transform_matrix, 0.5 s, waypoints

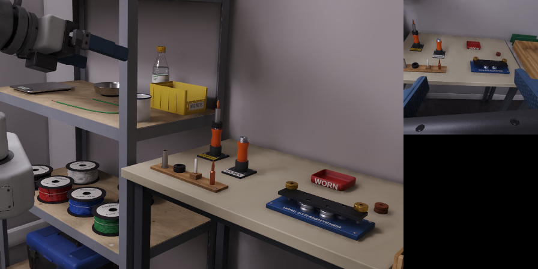R 260 -245 368, 92 24 -30, 31 -93 21, 110. Base. Camera 53 -1004 449, 45 85 -26, 89 -46 5
matrix: 0.223 0.313 0.923 0.260 0.286 -0.927 0.245 -0.245 0.932 0.209 -0.296 0.368; gripper: 0.110
base: 0.000 0.000 0.000

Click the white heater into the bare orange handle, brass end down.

matrix: 0.223 0.313 0.923 0.259 0.286 -0.927 0.245 -0.245 0.932 0.209 -0.296 0.368
base: 0.023 0.000 0.000
